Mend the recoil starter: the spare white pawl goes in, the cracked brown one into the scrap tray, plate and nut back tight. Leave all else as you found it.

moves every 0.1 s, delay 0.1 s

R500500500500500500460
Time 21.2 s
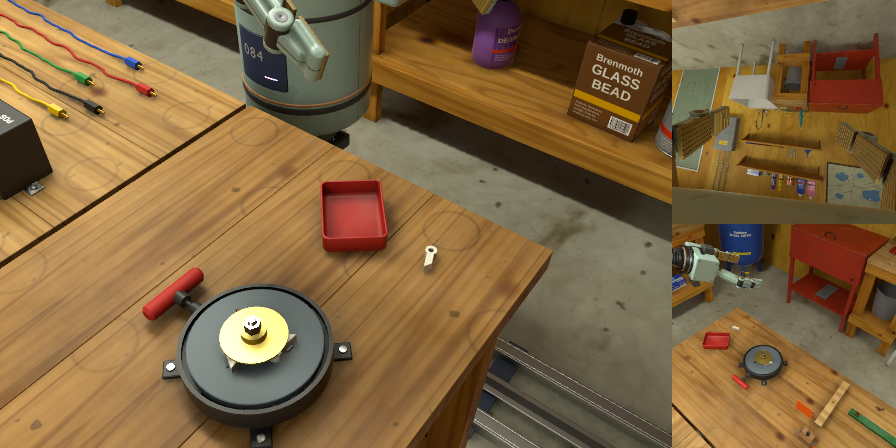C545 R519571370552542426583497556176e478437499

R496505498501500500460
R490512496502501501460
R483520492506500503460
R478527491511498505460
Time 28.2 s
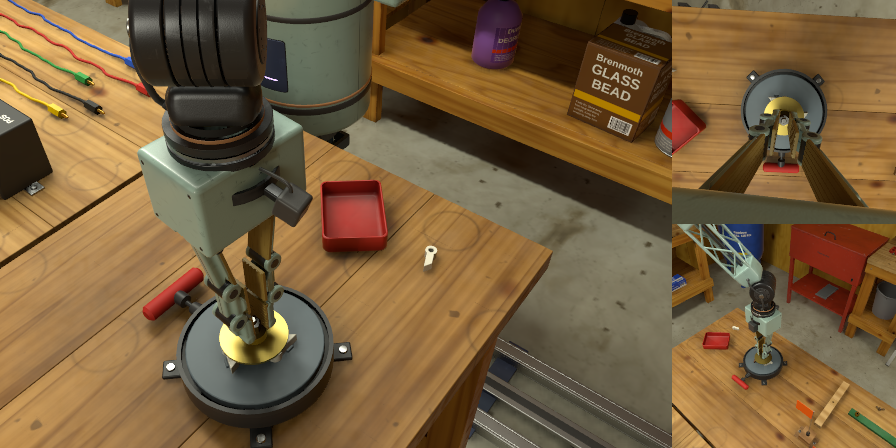C545 R479645353500600500443500418016e480479439

R500500501500460500500
R500500501500460500500
R500500501500460500500
R500500501500461500500
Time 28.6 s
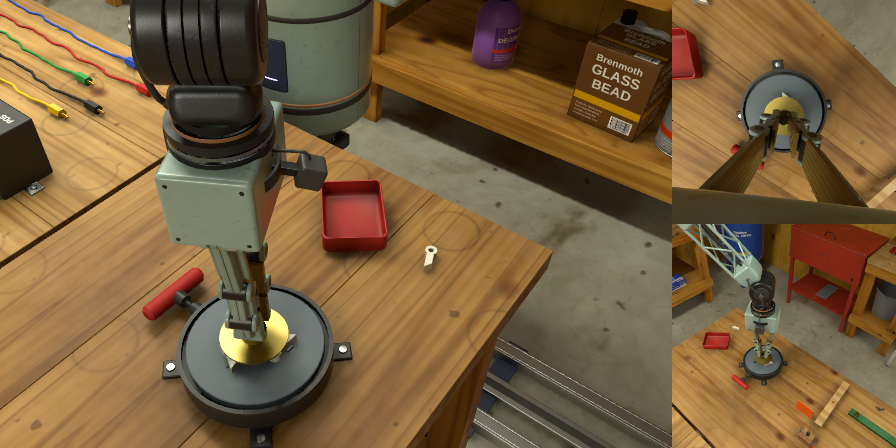C545 R479644353500600500493500400016e480479439

R500500501500461501500
R500500501500460501500
R500500500500460500500
R500500500501461500500
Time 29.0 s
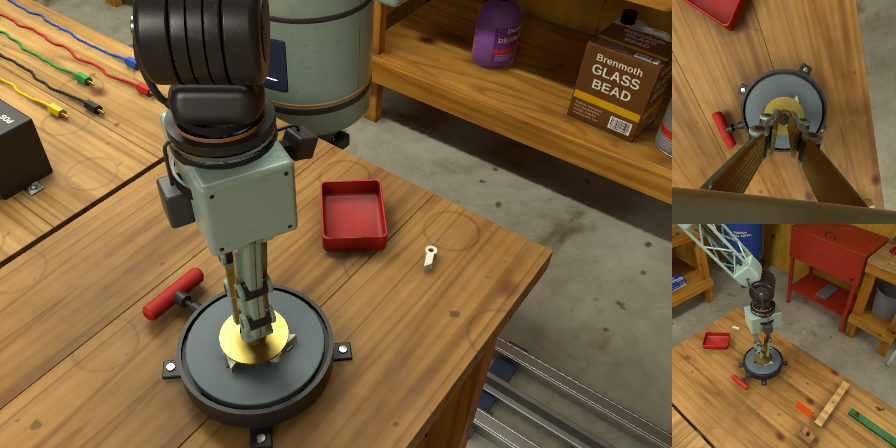C545 R479644353500600499551500414016e480479439

R500500500501461500500
R500500501500460500500
R500500501500465500510
R500500500500481500500
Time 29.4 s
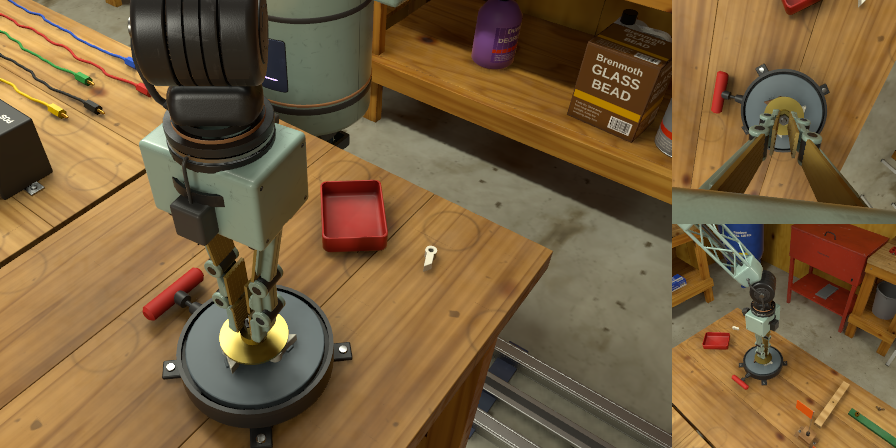C545 R479644353500600500594500465016e480479439

hold
R500500500500500500500
hold
hold
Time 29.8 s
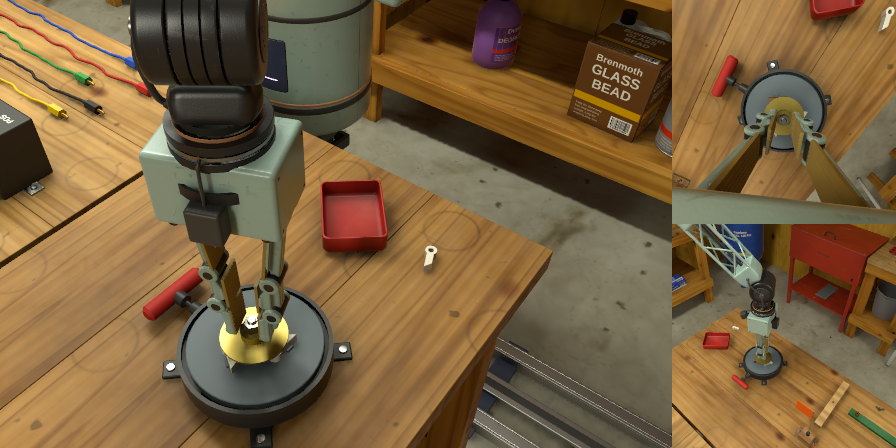C545 R479644353500600500597500475026e480479439

R500500500500517500500
R500500500500534500500
R500500500500541500500
R500500500500541500500
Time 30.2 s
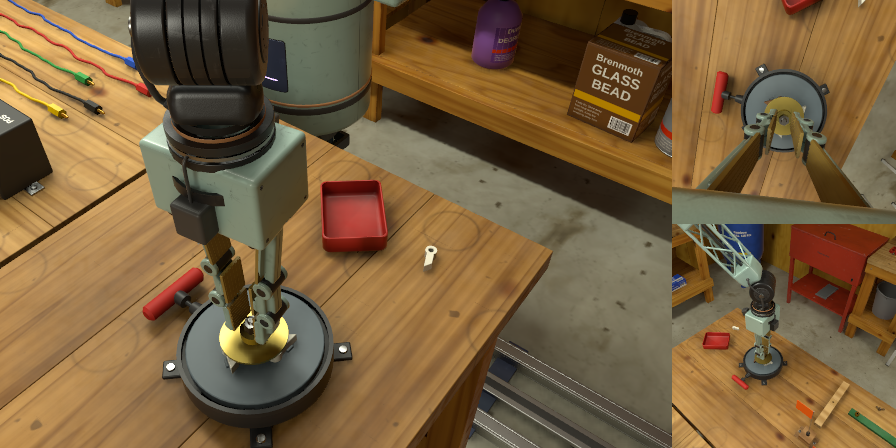C545 R479644353500600500583500445026e480479439

R500500500500541500500
R500500500500540500500
R500500500500540500500
R500500500500540500500
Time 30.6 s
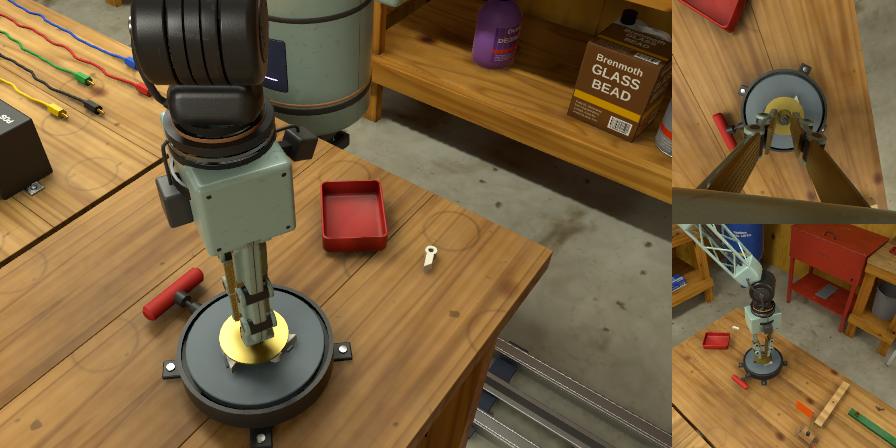C545 R479644353500600500528500404026e480479439

R500500500500540500500
R500500500500541500500
R500500500500541500500
R500500500500540500500
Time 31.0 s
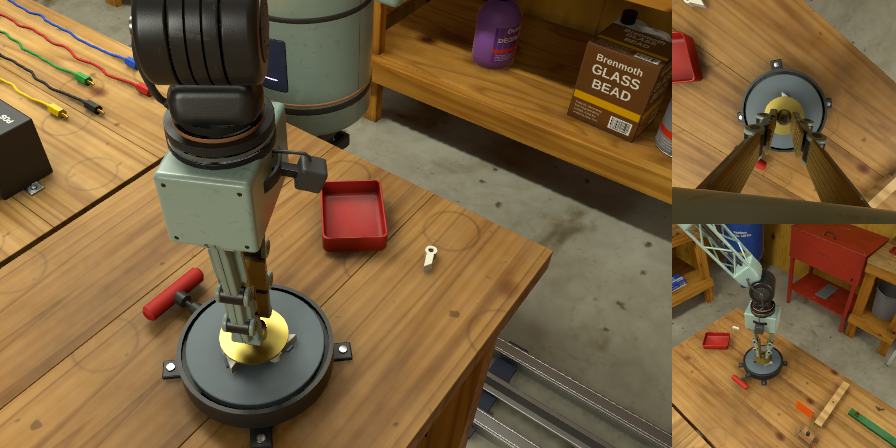C545 R479644353500600500467500406026e480479439

R500500500500540500500
R500500500500541500500
R500500500500540500500
R500500500500540500500
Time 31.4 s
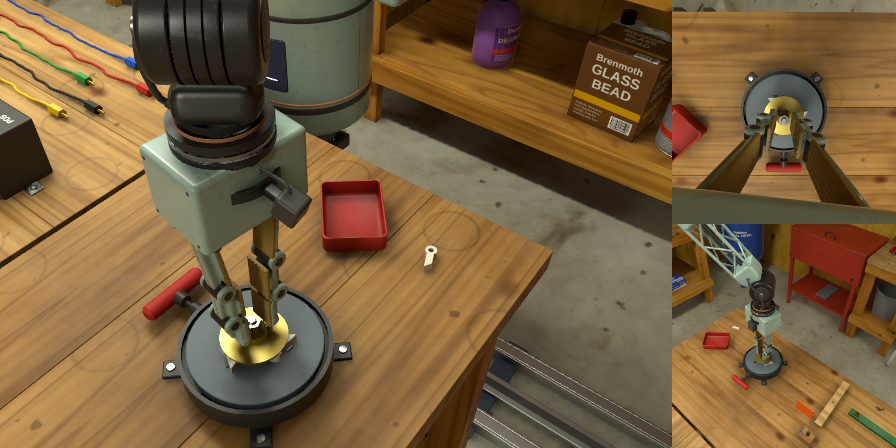C545 R479644353500600500418500442026e480479439

R500500500500540500500
R500500500500541500500
R500500500500541500500
R500500500500540499500
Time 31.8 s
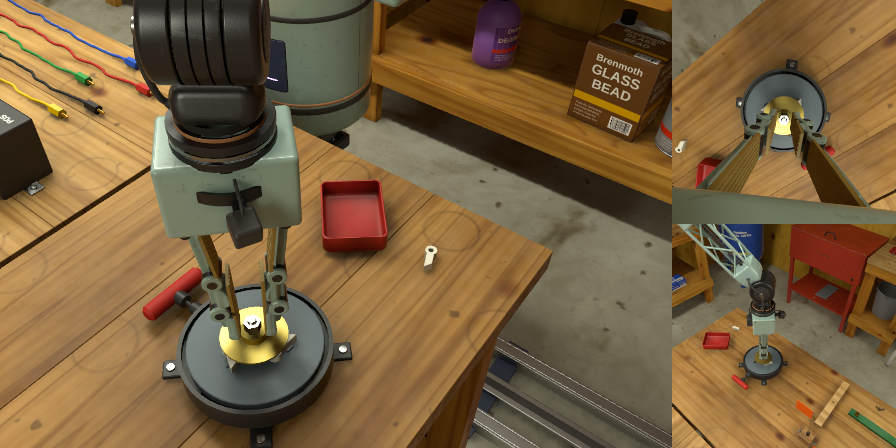C545 R479644353499600500400499493026e480479439

R500500500500540499500
R500500500500541500500
R501500500500540500500
R500500500500540500500
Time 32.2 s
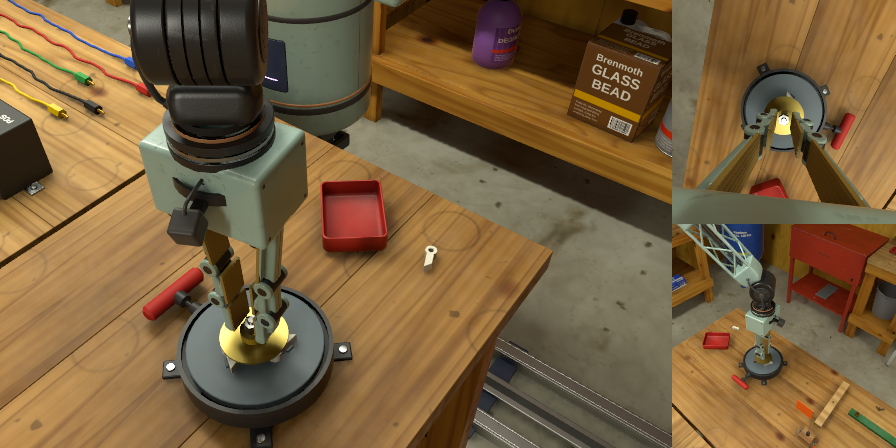C545 R479644353500600500415500552026e480479439

R500500500500541500500
R500500500500541500500
R500500500500540500500
R500500500500540500500
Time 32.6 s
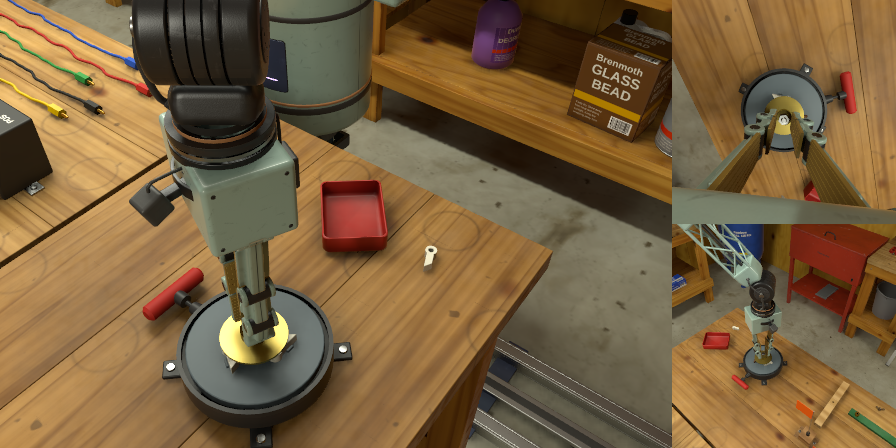C545 R479644353500600500468500595026e480479439

R500500500500540500500
R500500500500540500500
R500500500500540500500
R500500500500541500500
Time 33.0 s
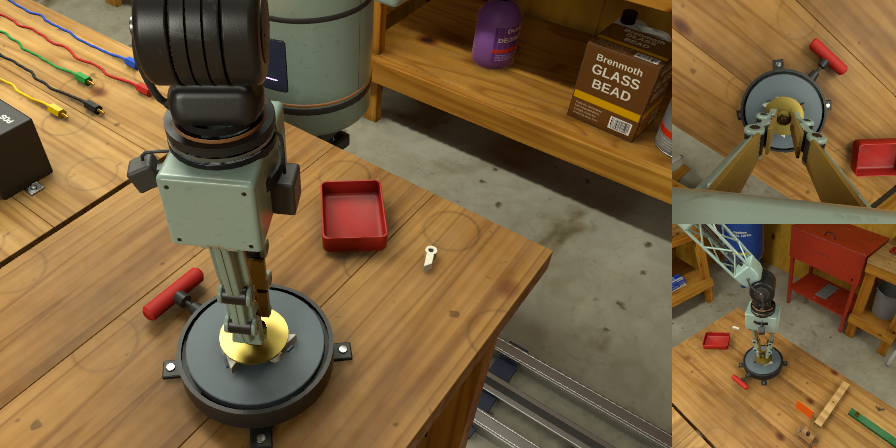C545 R479644353500600500521500598026e480479439

R500500500500541500500
R500500500500535500500
R500500500500520500500
hold
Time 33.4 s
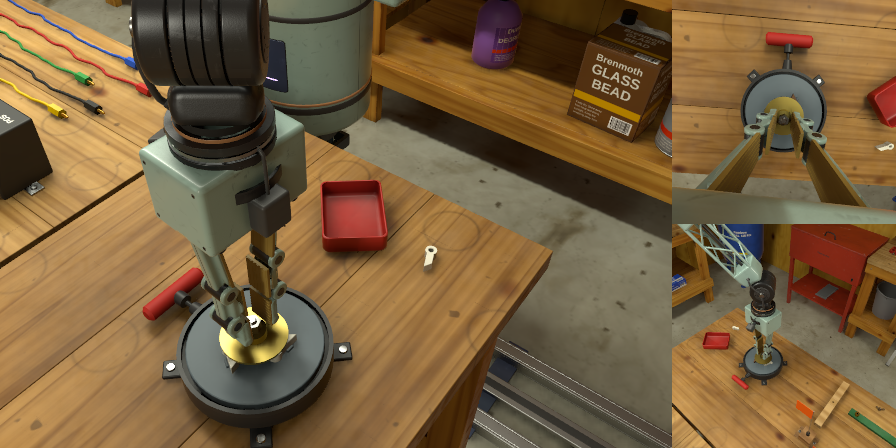C545 R479644353500600500570500571026e480479439

hold
R500500500500499500474
hold
hold
hold
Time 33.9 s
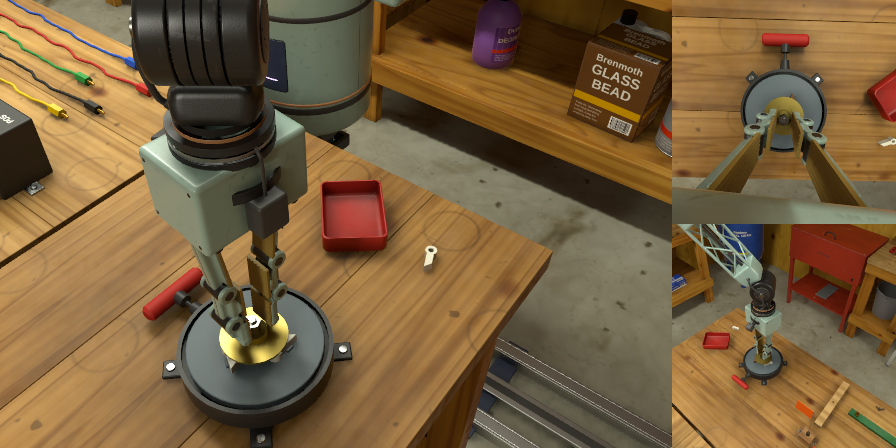C545 R479644353500600500570500571017e480479439

hold
hold
hold
hold
R500500500500483500500
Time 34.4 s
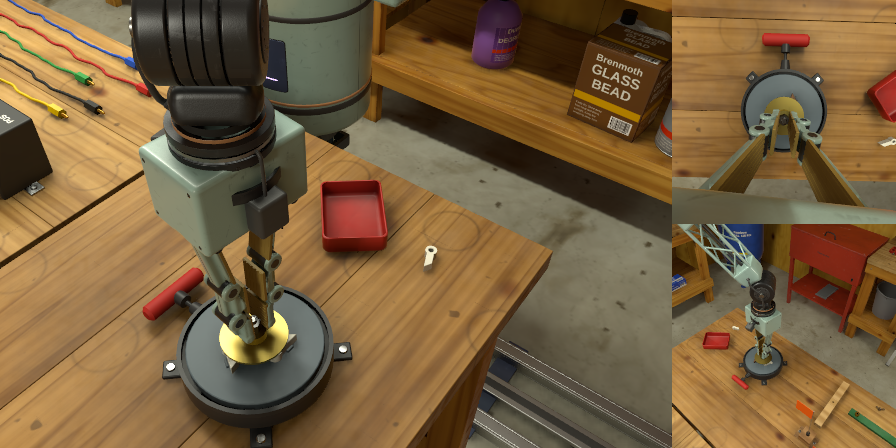C545 R479644353500600500570500571016e480479439

R500500500500466500500
R500500500500460500500
R501500500500459500500
R501500500500459500500
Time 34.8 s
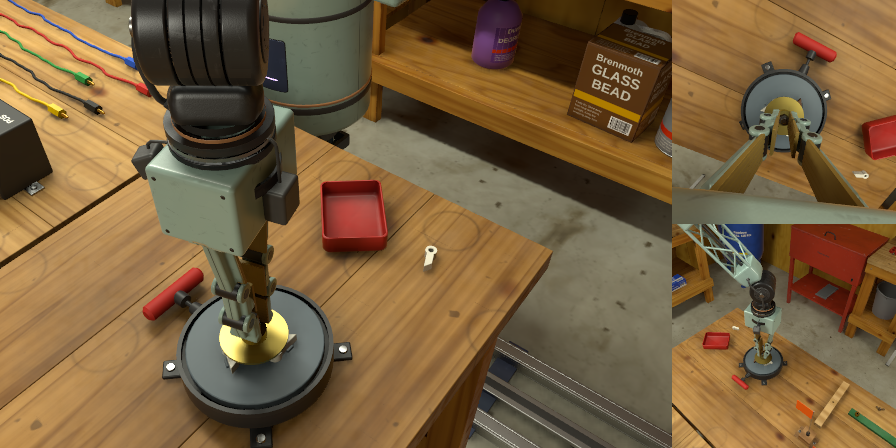C545 R479644353500600500521500598016e480479439

R500500501500460500500
R500500501500460500500
R500500501500459500500
R501500501500459500500
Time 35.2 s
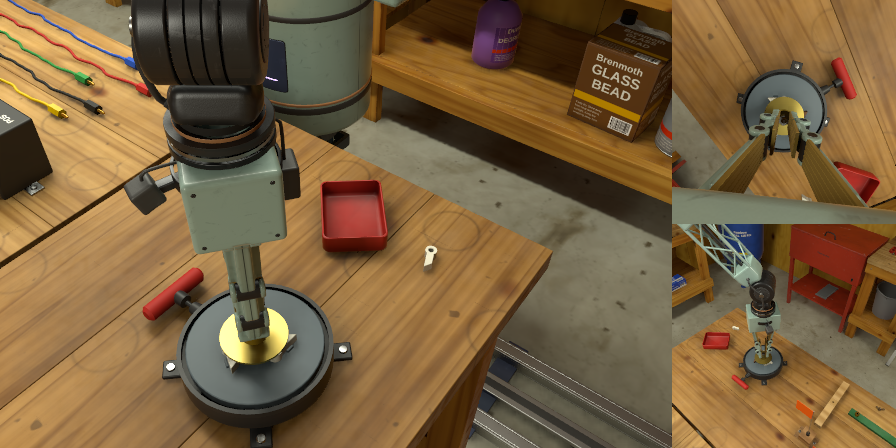C545 R479644353500600500468500595016e480479439

R501500501500460500500
R501500501500460500500
R500500501500460500500
R500500501500459500500
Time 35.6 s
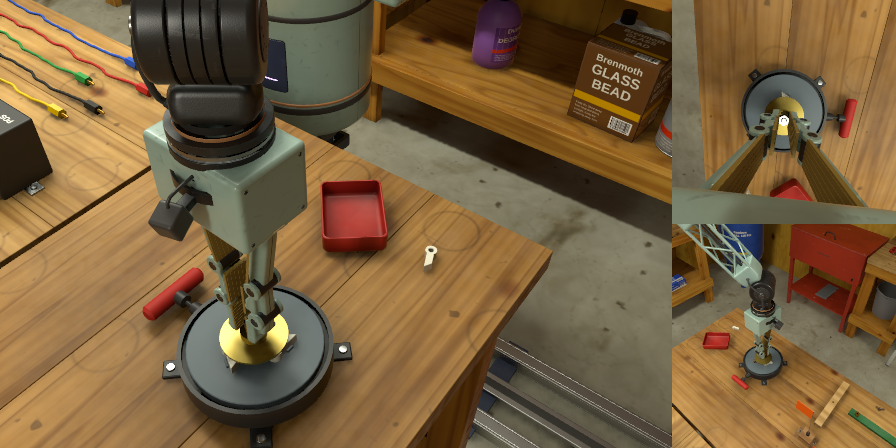C545 R479644353500600500419500558016e480479439

R500500501500459500500
R501500501500460500500
R501500501500460500500
R500500501500460500500
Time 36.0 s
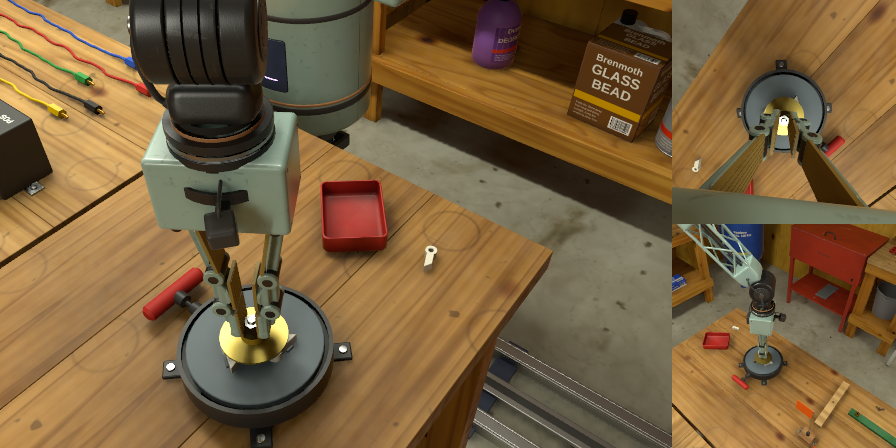C545 R479644353500600500400500500016e480479439

R500500501500459501500
R500500501500459501500
R500500501500460500500
R500500501501460500500
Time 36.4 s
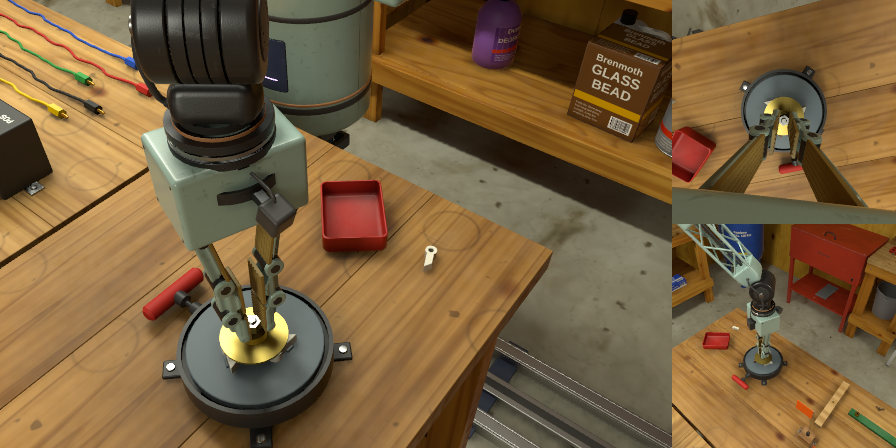C545 R479644353500600500419500442016e480479439

R500500501500459501500
R500500501500459501500
R500500501500460500500
R500500501500460500500
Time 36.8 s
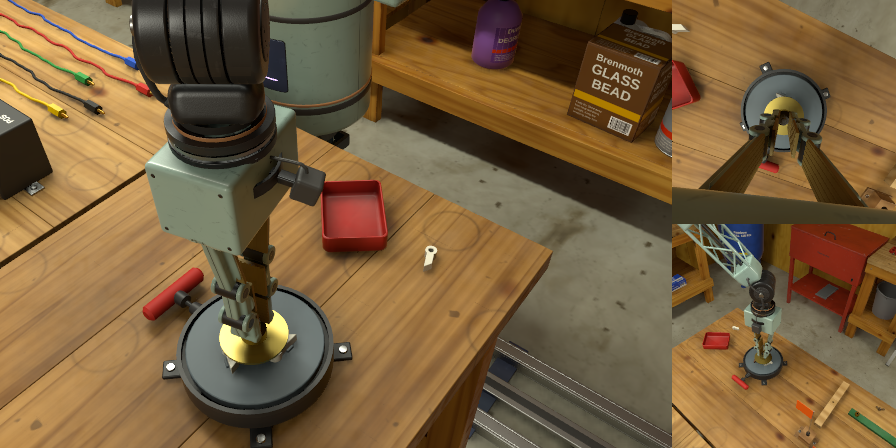C545 R479644353500600500467500405016e480479439

R500500501500460500500
R500500501501459500500
R500500501500459501500
R500500501500460501500
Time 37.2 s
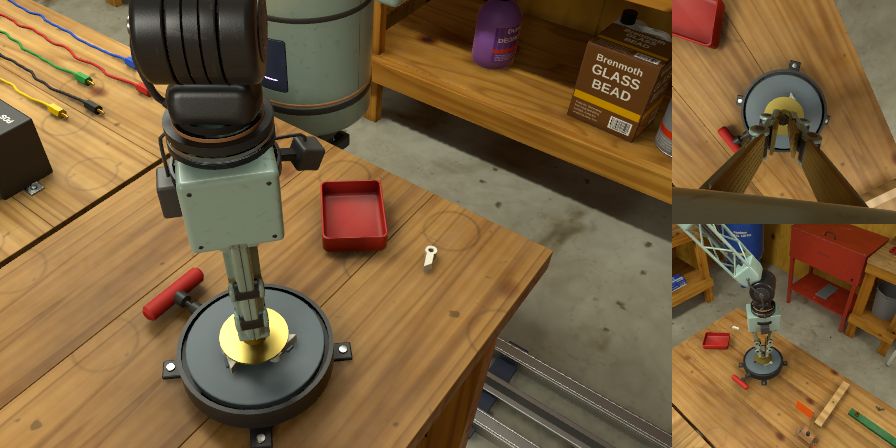C545 R479644353500600500529500404016e480479439

R500500500500460500500
R500500500501459500500
R500500500500460500500
R500500500500460500500
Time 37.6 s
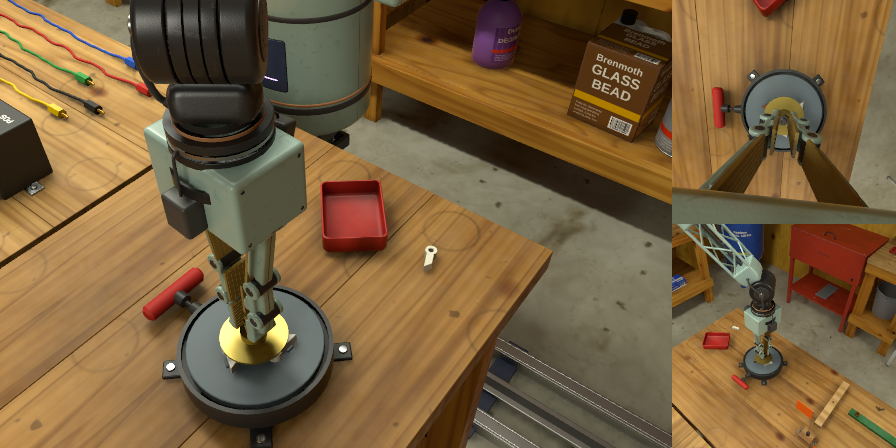C545 R479644353500600500579500438016e480479439

R500500500500465500510
R500500500500480501500
R500500500500494500500
hold
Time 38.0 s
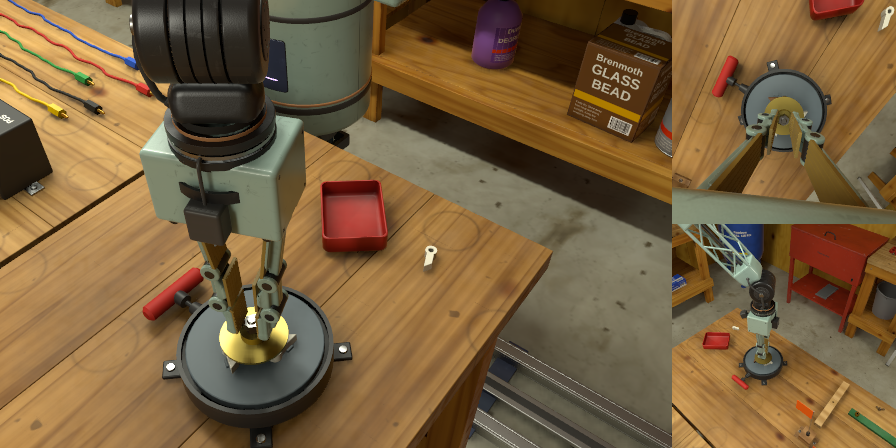C545 R479644353500600500597500475026e480479439

hold
hold
R500500500500517500500
R500500500500534500500
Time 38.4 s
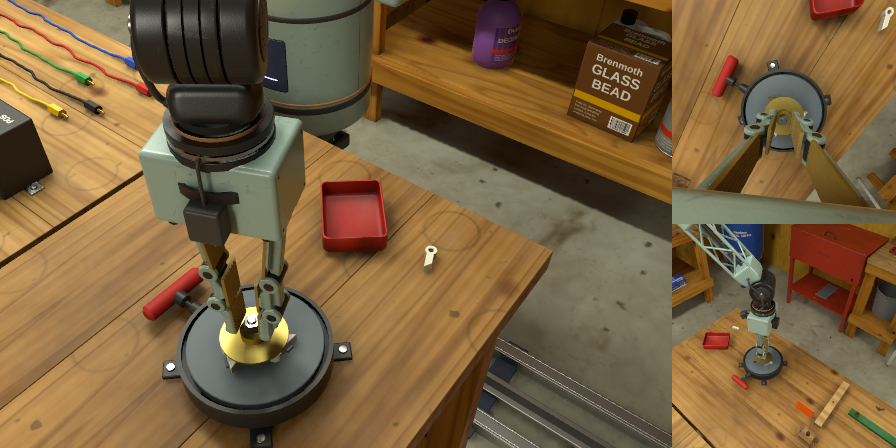C545 R479644353500600500596500472026e480479439

R500500500500541500500
R500500500500541500500
R500500500500540500500
R500500500500541500500
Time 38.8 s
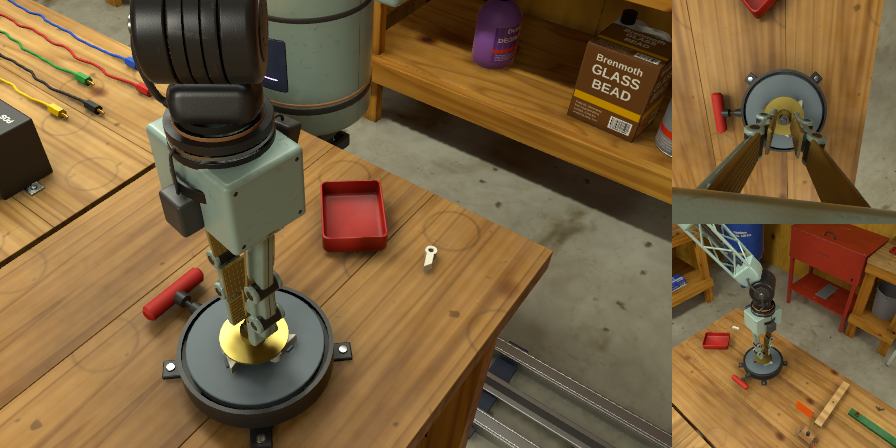C545 R479644353500600500556500417026e480479439

R500500500500541500500
R500500500500540500500
R500500500500540500500
R500500500500540500500
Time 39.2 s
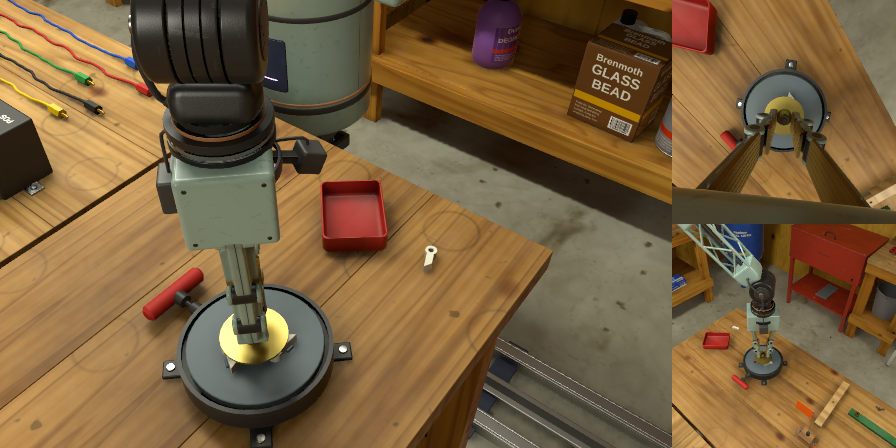C545 R479644353500600500505500400026e480479439

R500500500500540500500
R500500500500541500500
R500500500500541500500
R500500500500540500500
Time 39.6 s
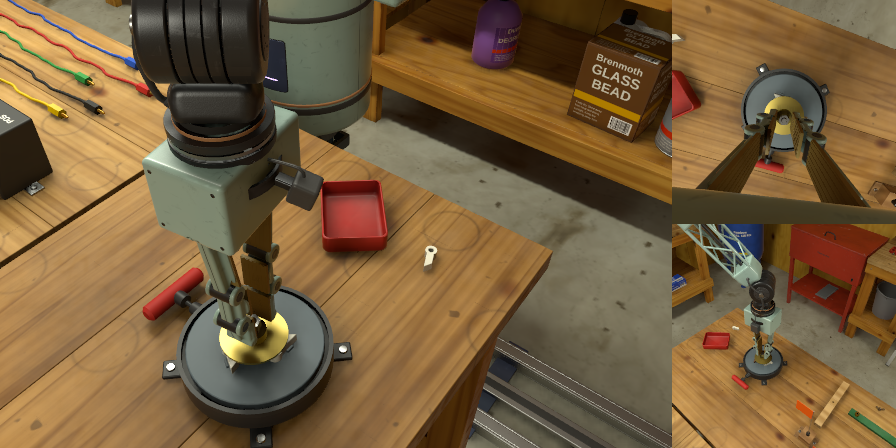C545 R479644353500600500446500416026e480479439

R500500500500540500500
R500500500500540500500
R500500500500541500500
R500500500500541500500
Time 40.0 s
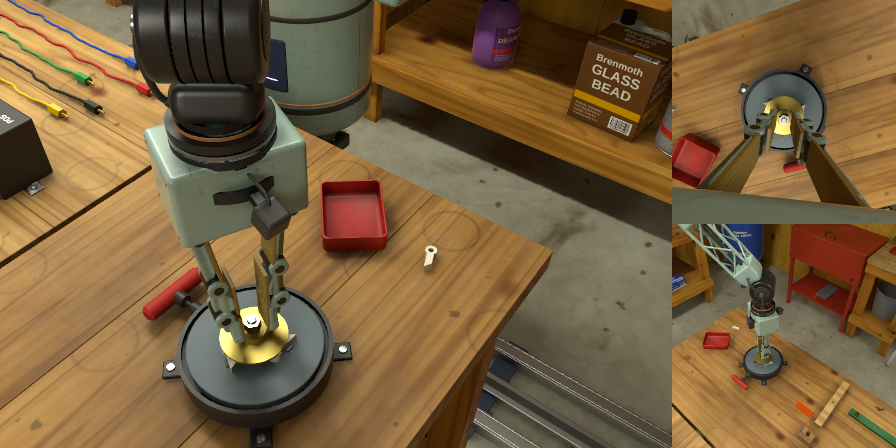C545 R479644353500600500405499470026e480479439

R500500500500540499500
R500500500500540499500
R500500500500541500500
R501500500500540500500
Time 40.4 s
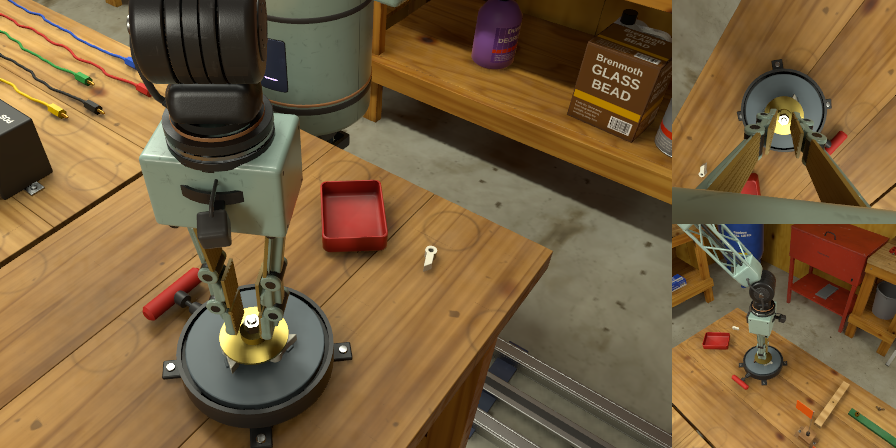C545 R479644353500600500403500524026e480479439

R500500500500540500500
R499500500500540500500
R500500500500540500500
R501500500500541500500
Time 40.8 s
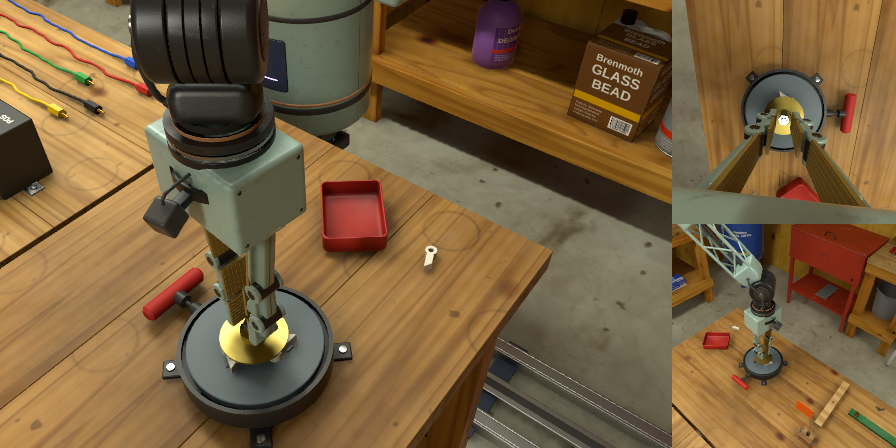C545 R479644353500600500434500575026e480479439

R500500500500541500500
R500500500500540500500
R500500500500540500500
R500500500500540500500
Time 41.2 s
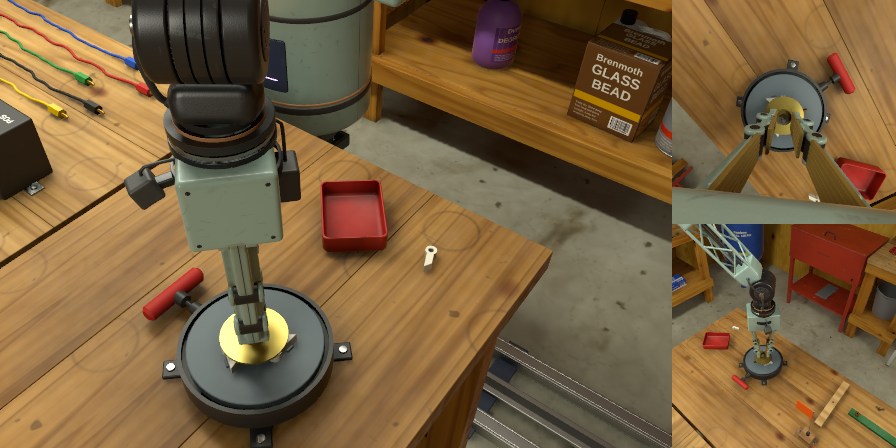C545 R479644353500600500490500600026e480479439

R500500500500540500500
R500500500500541500500
R500500500500541500500
R500500500500535500500
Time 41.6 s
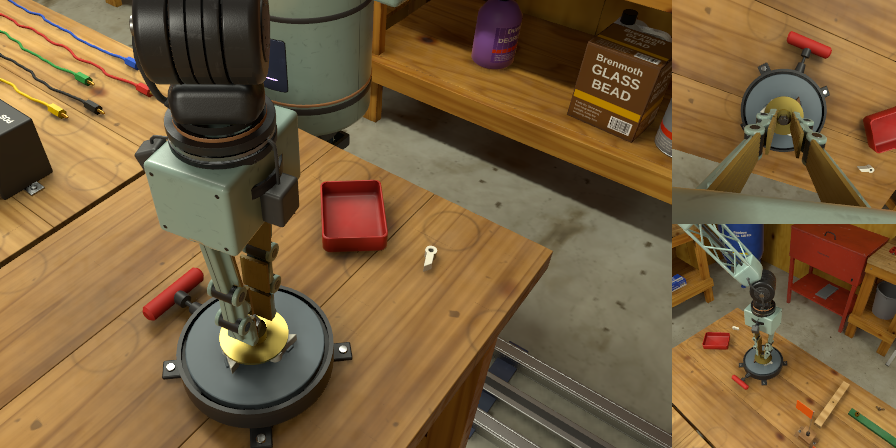C545 R479644353500600500550500586026e480479439

R500500500500520500500
hold
hold
R500500500500499500474
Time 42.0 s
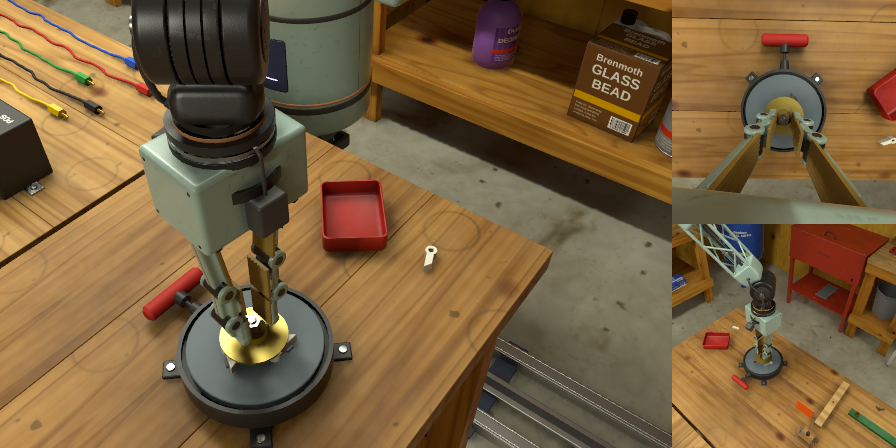C545 R479644353500600500571500571026e480479439

hold
hold
hold
hold
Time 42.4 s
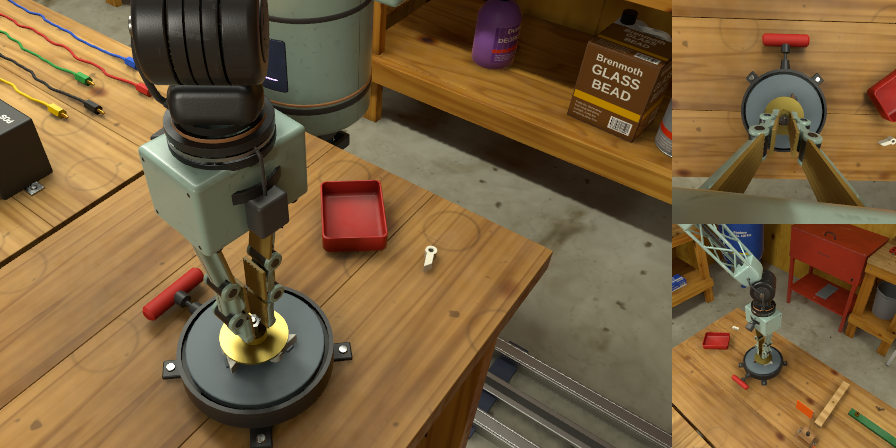C545 R479644353500600500570500571016e480479439

hold
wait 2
R500500501500483500500
R500500501500466500500
R500500501500459500500
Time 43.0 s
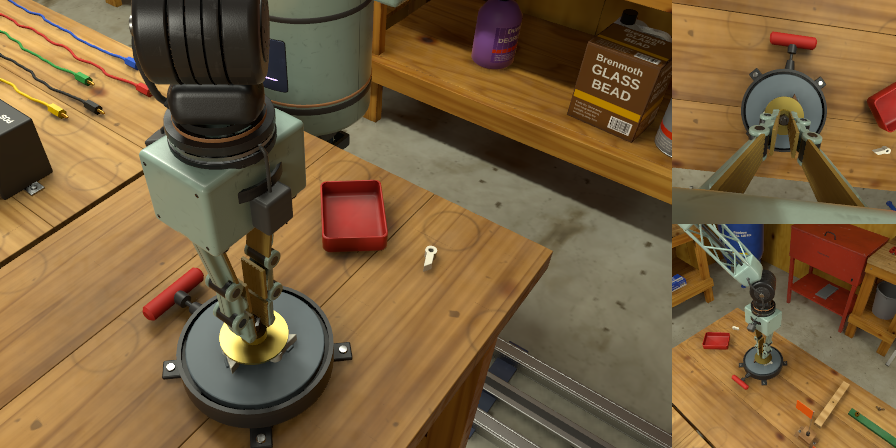C545 R479644353500600500550500586016e480479439

R500500501500459500500
R500500501500459500500
R500500501500459500500
R500500501500459500500
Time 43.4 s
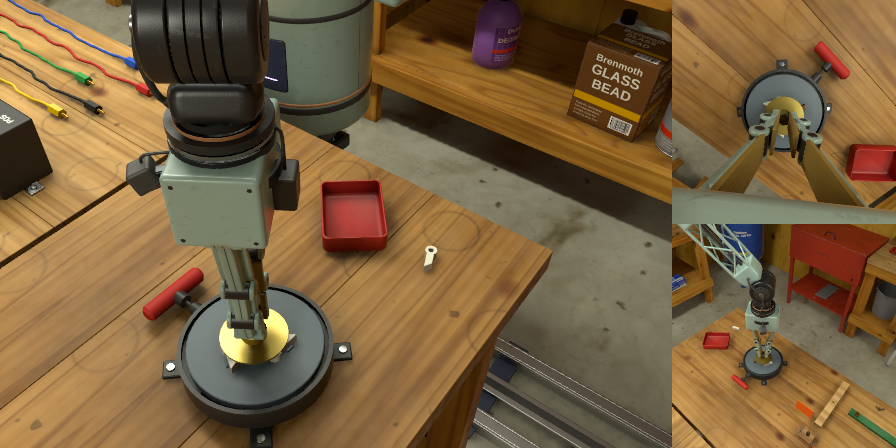C545 R479644353500600500499500600016e480479439

R500500501500459500500
R500500501500459500500
R500500501500459500500
R500500501500459500500
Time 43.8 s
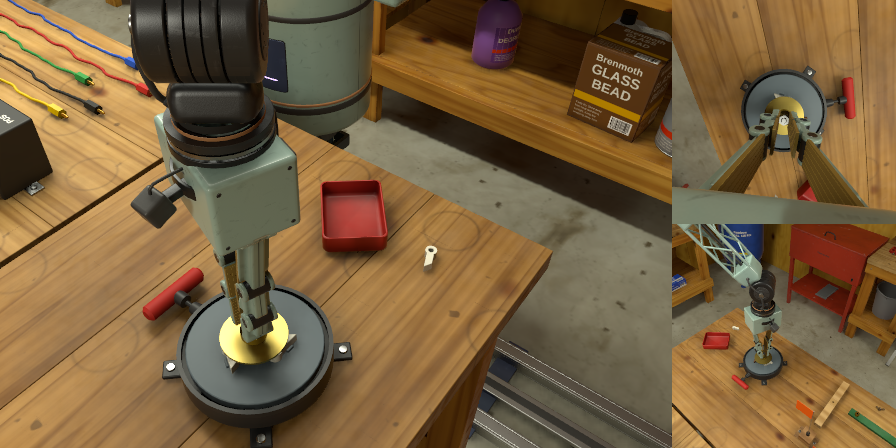C545 R479644353500600500441500581016e480479439

R500500501500459500500
R500500501500459500500
R500500501500459500500
R500500501500459500500
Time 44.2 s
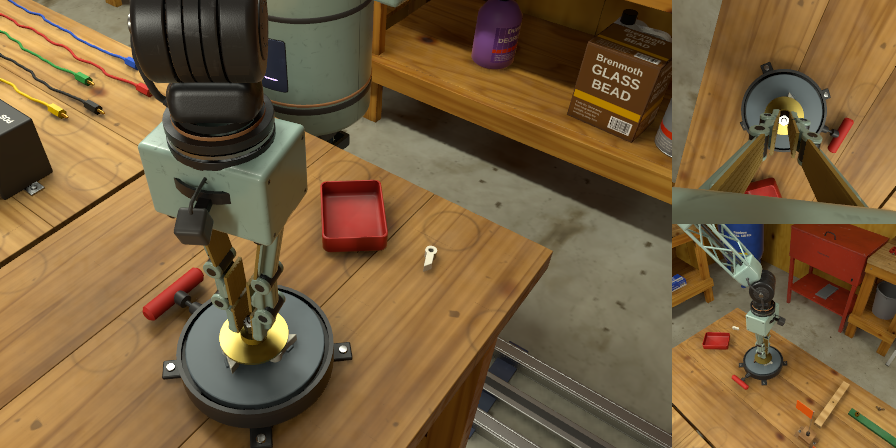C545 R479644353500600500405500531016e480479439

R500500501500459500500
R500500501500459500500
R500500501500459501500
R500500501500458501500
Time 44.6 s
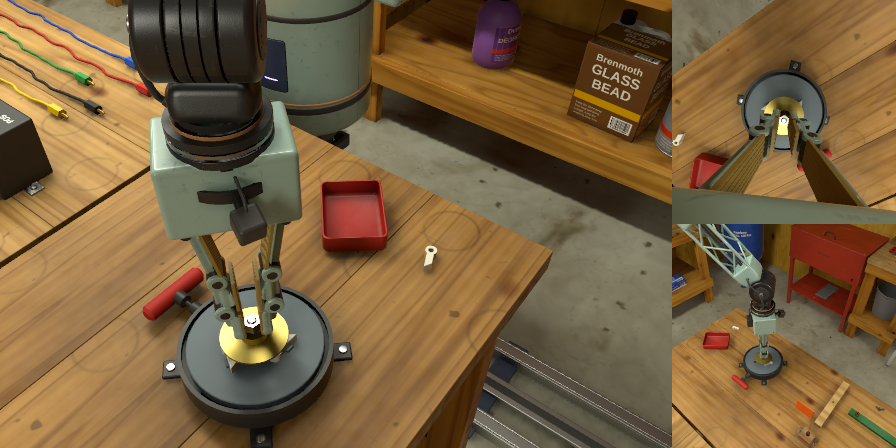C545 R479644353500600500407500463016e480479439

R500500501500458500500
R500500501501459500500
R500500501500459501500
R500500501500459500500
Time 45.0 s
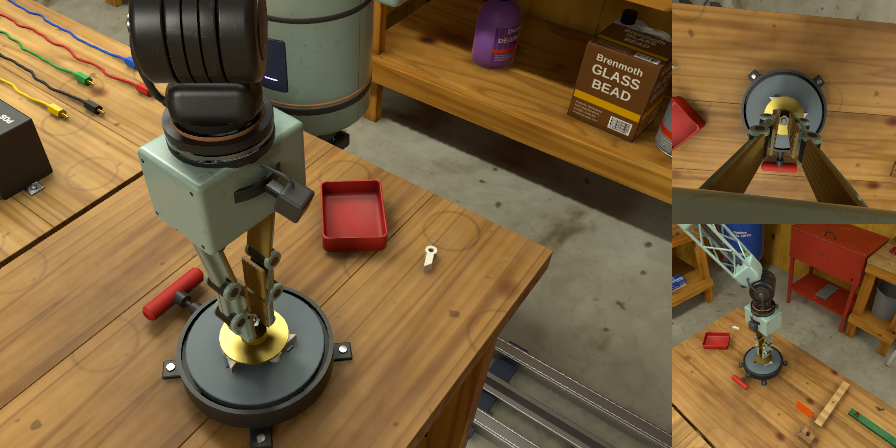C545 R479644353500600500440500420016e480479439

R500500501500459500500
R500500501501459500500
R500500501500459501500
R500500501500459500500
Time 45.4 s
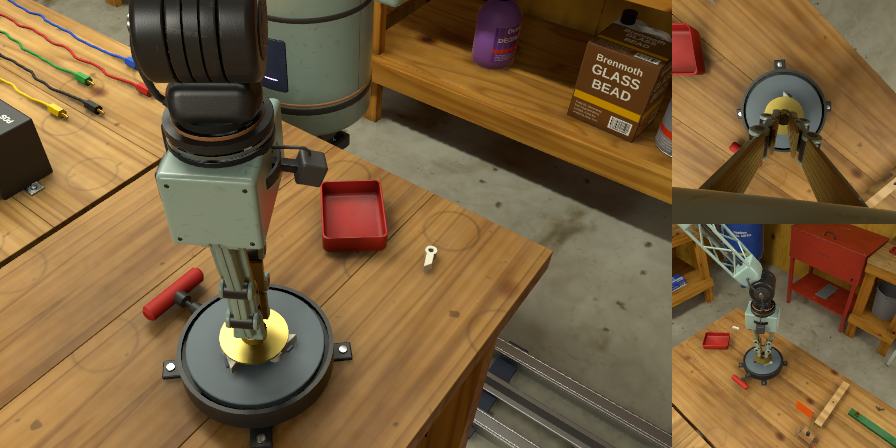C545 R479644353500600500497500400016e480479439

R500500501500459500500
R500500500501459500500
R500500501500459501500
R500500501500459500500
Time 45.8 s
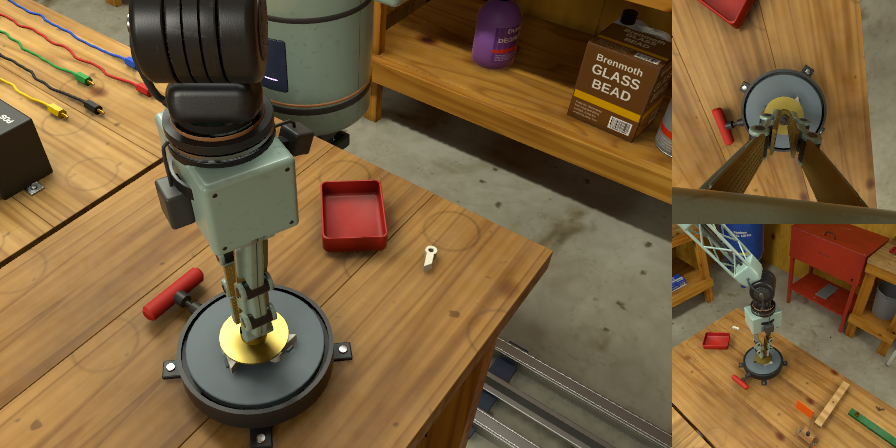C545 R479644353500600500556500417016e480479439

R500500501500459500500
R500500500501460500500
R500500500500465500510
R500500500500480500500
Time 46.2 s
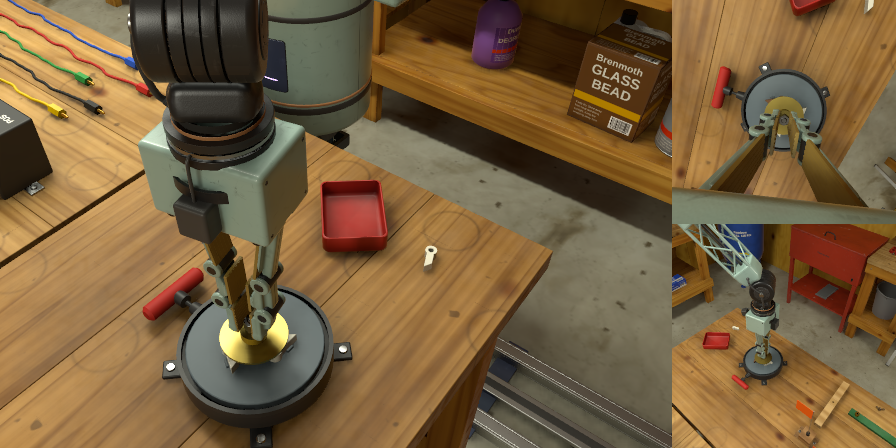C545 R479644353500600500593500464016e480479439

hold
hold
hold
R500500500500500500500
hold
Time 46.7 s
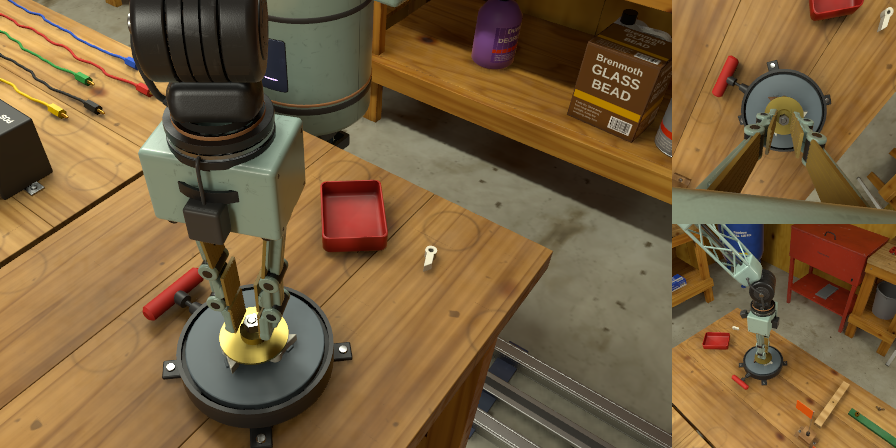C545 R479644353500600500597500475026e480479439

hold
R500500500500517500500
R500500500500535500500
R500500500500541500500
R500500500500540500500
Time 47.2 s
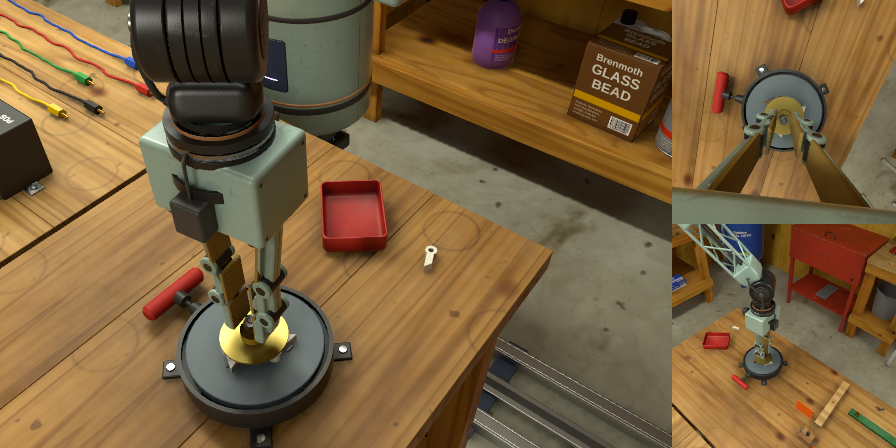C545 R479644353500600500578500438026e480479439

R500500500500540500500
R500500500500541500500
R500500500500541500500
R500500500500540500500
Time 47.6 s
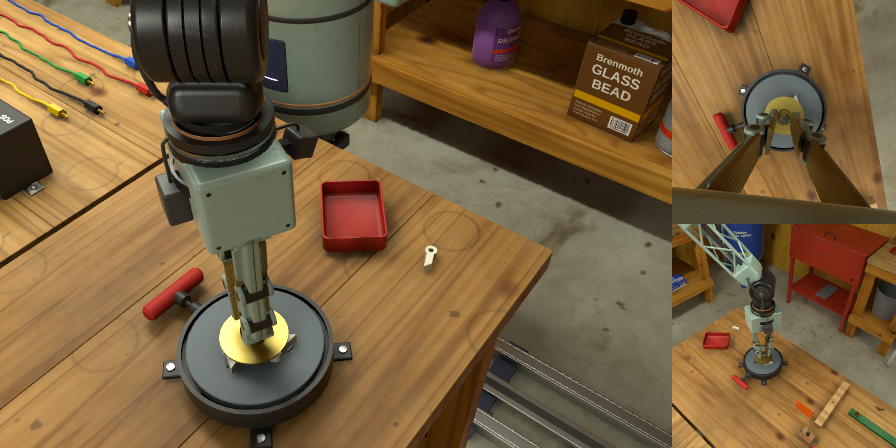C545 R479644353500600500535500406026e480479439

R500500500500540500500
R500500500500540500500
R500500500500541500500
R500500500500541500500
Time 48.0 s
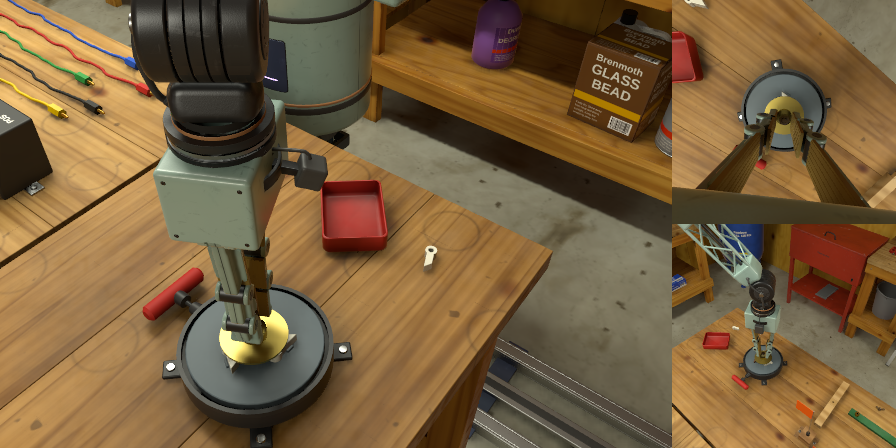C545 R479644353500600500467500406026e480479439

R500500500500540500500
R500500500500540500500
R500500500500540500500
R500500500500540500500
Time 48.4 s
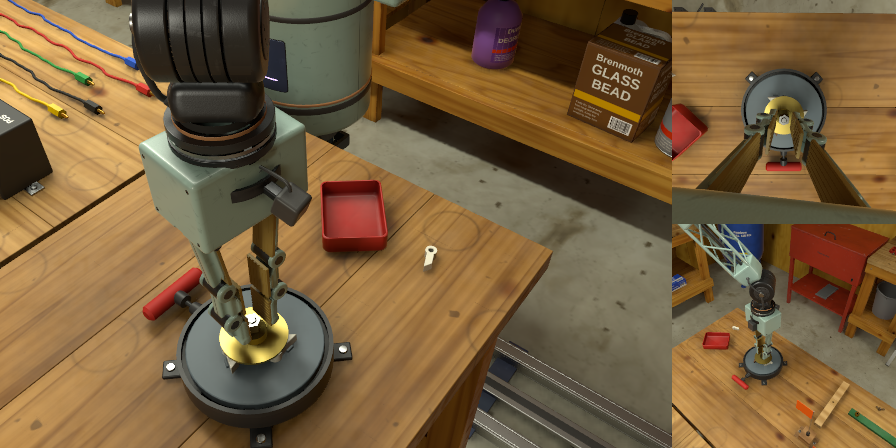C545 R479644353500600500423500436026e480479439

R500500500500541500500
R500500500500541500500
R500500500500540500500
R500500500500540500500
